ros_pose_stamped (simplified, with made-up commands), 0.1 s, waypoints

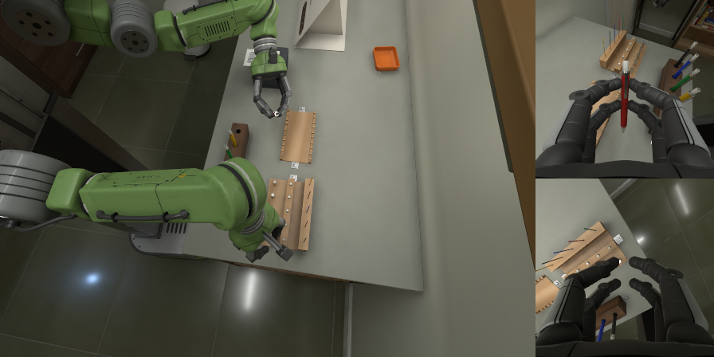R 520 -218 163, 11 -8 -99, -62 -79 0, 12, tips 18 -15 146, 18 14 147, -18 14 147, -18 -14 147. L 527 123 146, 17 -80 -57, -96 -25 8, 6, tips 18 11 146, 18 -11 146, -18 -11 146, -18 11 147. Base. Camera 561 -295 716, -7 37 -93, 100 6 -5
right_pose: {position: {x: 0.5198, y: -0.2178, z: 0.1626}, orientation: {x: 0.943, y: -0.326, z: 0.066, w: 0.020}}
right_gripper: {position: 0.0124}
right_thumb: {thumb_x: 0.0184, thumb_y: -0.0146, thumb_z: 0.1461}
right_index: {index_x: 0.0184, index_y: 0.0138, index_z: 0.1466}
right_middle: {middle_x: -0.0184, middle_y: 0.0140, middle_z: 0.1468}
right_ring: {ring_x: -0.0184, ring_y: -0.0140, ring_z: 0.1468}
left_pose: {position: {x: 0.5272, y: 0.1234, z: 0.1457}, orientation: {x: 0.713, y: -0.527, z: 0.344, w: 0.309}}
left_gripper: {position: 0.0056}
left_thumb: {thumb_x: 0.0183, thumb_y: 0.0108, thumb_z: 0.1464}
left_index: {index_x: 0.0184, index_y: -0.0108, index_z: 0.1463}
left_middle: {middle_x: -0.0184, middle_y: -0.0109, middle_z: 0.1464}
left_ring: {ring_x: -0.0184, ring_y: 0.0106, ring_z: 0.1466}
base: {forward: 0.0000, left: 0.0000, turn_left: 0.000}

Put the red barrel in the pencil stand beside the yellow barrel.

right_pose: {position: {x: 0.5192, y: -0.2185, z: 0.1627}, orientation: {x: 0.943, y: -0.325, z: 0.066, w: 0.019}}
right_gripper: {position: 0.0132}
right_thumb: {thumb_x: 0.0184, thumb_y: -0.0145, thumb_z: 0.1461}
right_index: {index_x: 0.0184, index_y: 0.0142, index_z: 0.1469}
right_middle: {middle_x: -0.0184, middle_y: 0.0137, middle_z: 0.1469}
right_ring: {ring_x: -0.0184, ring_y: -0.0137, ring_z: 0.1469}
left_pose: {position: {x: 0.4968, y: 0.1217, z: 0.1437}, orientation: {x: 0.653, y: -0.491, z: 0.419, w: 0.396}}
left_gripper: {position: 0.0000}
left_thumb: {thumb_x: 0.0183, thumb_y: 0.0003, thumb_z: 0.1410}
left_index: {index_x: 0.0184, index_y: 0.0047, index_z: 0.1391}
left_middle: {middle_x: -0.0184, middle_y: 0.0048, middle_z: 0.1386}
left_ring: {ring_x: -0.0184, ring_y: -0.0060, ring_z: 0.1386}
base: {forward: 0.0000, left: 0.0002, turn_left: 0.000}
